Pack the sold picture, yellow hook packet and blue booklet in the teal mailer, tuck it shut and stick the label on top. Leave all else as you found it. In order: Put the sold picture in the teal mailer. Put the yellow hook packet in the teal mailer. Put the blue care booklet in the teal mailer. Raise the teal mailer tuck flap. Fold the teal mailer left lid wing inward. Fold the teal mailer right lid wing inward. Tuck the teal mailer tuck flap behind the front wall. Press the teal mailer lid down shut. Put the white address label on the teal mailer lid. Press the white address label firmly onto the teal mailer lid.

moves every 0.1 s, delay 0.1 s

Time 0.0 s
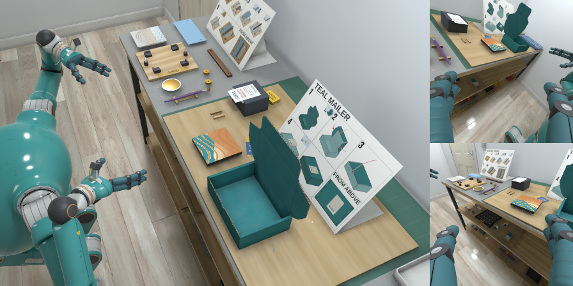C548 R431723429541534585591494458126t500425646i512574647m488574647e415767339 L388721536580536452465463414126t500575645i512426647m488426647e317762599

hold
R500499500 L500499500
R499495500e497494498 L499495500e503496500
R499489500e495489497 L499490499e504491500
R499485499e494485497 L499485499e503487499
R500482499e494482497 L499482500e501483499
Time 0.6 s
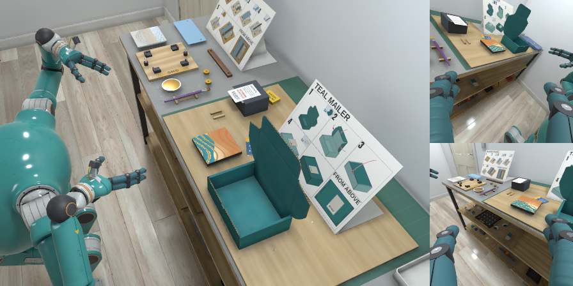C548 R431720429541534585591494458126t500425646i512574647m488574647e414764338 L387718536580536452465463414126t500575645i512426647m488426647e318760599

R500478500e494477497 L500478500e501479499
R500474500500500499500e495473497 L500474500500500499500e502475500
R500475500e495474497 L500475500e501476500
R499479500e496478498 L500479500e500479500
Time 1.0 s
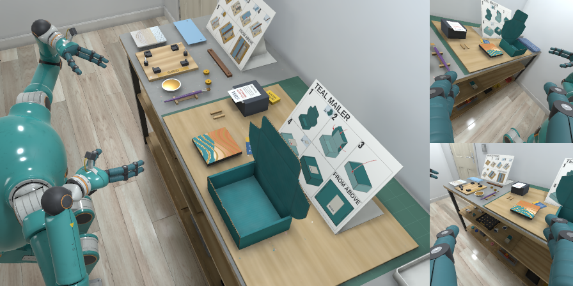C548 R431709428541534585591494458126t500425646i512574647m488574647e411751337 L387707536581535452465463414126t500575645i512426647m488426647e319748599

R499483500e496483499 L500483500e500483499
R500481500e496481499 L500481500e500481499
R500479500e496478498 L500479500e500479499
R500480500e496479498 L500480500e500480499
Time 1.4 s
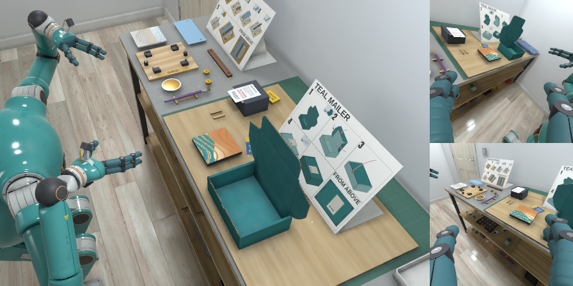C548 R431700428541534585591494458126t500425646i512574647m488574647e409742336 L387698536581535452465463414126t500575645i512426647m488426647e319740599

R500480500e497479499 L500480500e500479499
R500480500e497480499 L500480500e500480499
R500479500e496479499 L500479500e500479499
R500476500e496476498 L500476500e500476499
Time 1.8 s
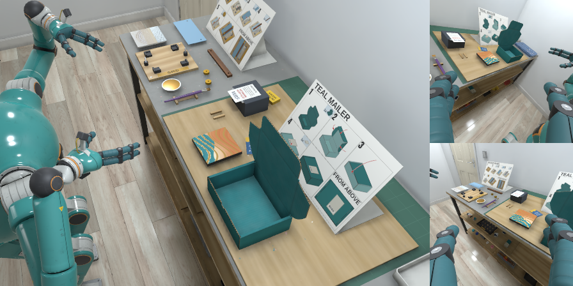C548 R431693428541534585591494458126t500425646i512574647m488574647e408735336 L387690536581535452465463414126t500575645i512426647m488426647e319733599

R500475500e496475498 L499475500e499475499
R500477500e496477498 L499477500e499477499
R499478500e495478498 L500479500e498479499
R499477500e494477498 L500477499501500499500e498477499
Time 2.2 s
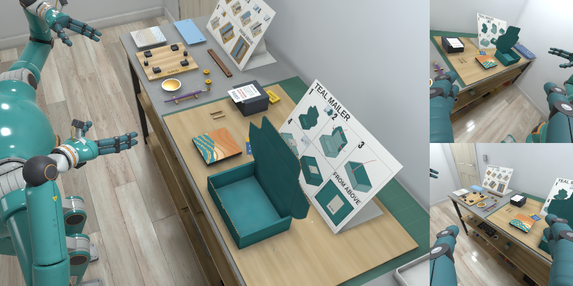C548 R430682428541534585591494458126t500425646i512574647m488574647e407724335 L387680536581535452465463414126t500575645i512426647m488426647e319723598

R499476499501500499500e494476498 L499476499e498476498
R500479499e494479498 L499479500e498479498
R500483500500500500500e494481498 L500483500e497483498
R499482500e493479498 L500482500e497482498
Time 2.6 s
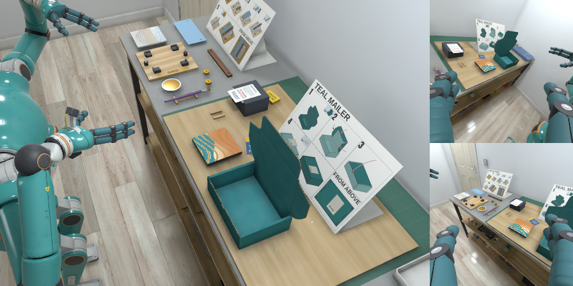C548 R430672428542533585591493458126t500425646i512574647m488574647e404714334 L387670536581535453465464414126t500575645i512426647m488426647e318713598

R499480500e492478498 L500480500e496480497
R500481500e491478497 L500481500e495481497
R501483500e490479497 L500484500500500501500e495483496
R502489500500500501500e488483497 L502489501e494487495
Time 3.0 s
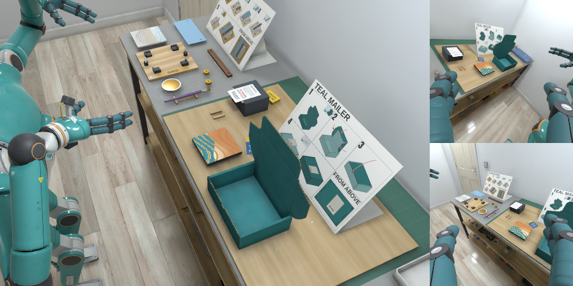C548 R430664428542533585591493458126t500425646i512574647m488574647e401704333 L387661536581535452464464414126t500575645i512426647m488426647e316705596

R502493501500500501500e490487497 L502493501e495491496
R502500501e495494498 L503500501500500501500e498497498
R502502500 Le501500500
R500499500500500500500
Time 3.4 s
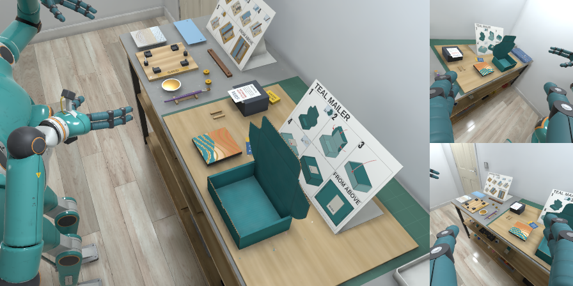C548 R431661429541534585591495458126t500425646i512574647m488574647e397699332 L388659536580536452465463414126t500575645i512426647m488426647e314701595

hold
R499498500
hold
B504499497
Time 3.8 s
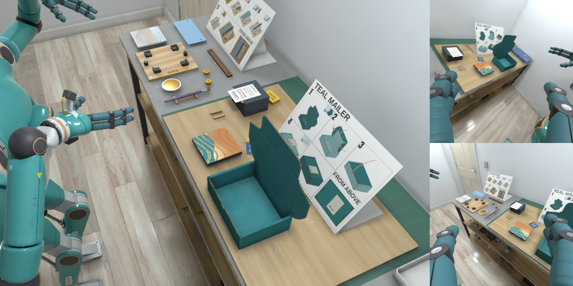C548 R431661429541534585591495458126t500425646i512574647m488574647e397699332 L388659537580536452465463414126t500575645i512426647m488426647e314701595

B513497489
B524495479
B535492469
B545489461
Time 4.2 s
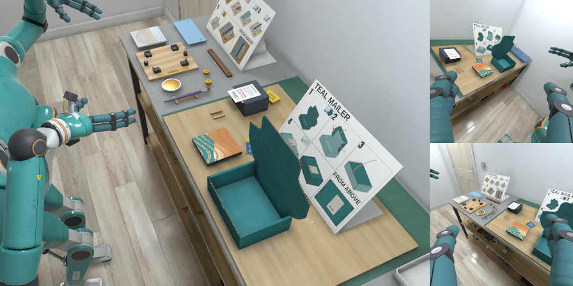C548 R436661425545534583589494454126t500425646i512574647m488574647e399699329 L398659535578536449461464415126t500575645i512426647m488426647e332701596

B552487455
B558485450
B561484446
B563484444
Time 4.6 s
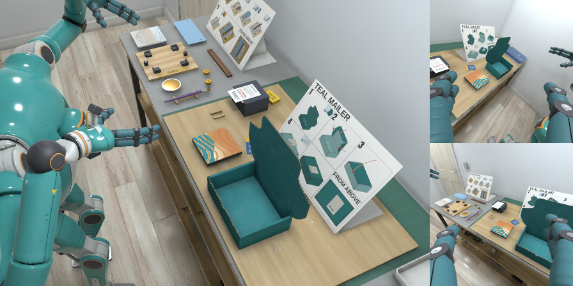C548 R453661413554534577583494444126t500425646i512574647m488574647e404699323 L428659527571536440451463421126t500575645i512426647m488426647e366701596

B562484445
B559484448
B554486452
B547488459
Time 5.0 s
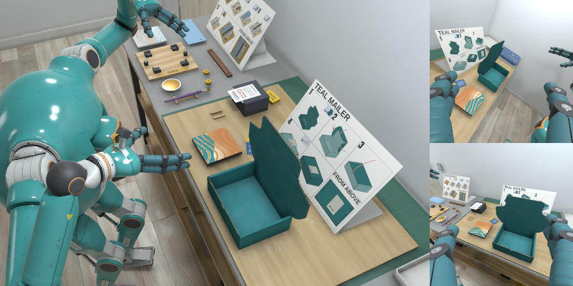C548 R473661394566534567572495431126t500425646i512574647m488574647e409699313 L468659510560536429439463430126t500575645i512426647m488426647e417701589

B539491466
B529493474
B518496484
B507498493
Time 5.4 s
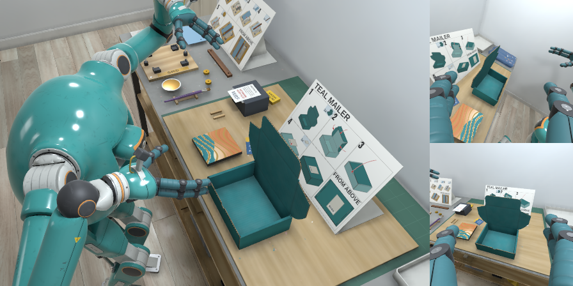C548 R485661379573534559564495423126t500425646i512574647m488574647e411699306 L493659495552536422431463437126t500575645i512426647m488426647e452701579

hold
hold
hold
hold
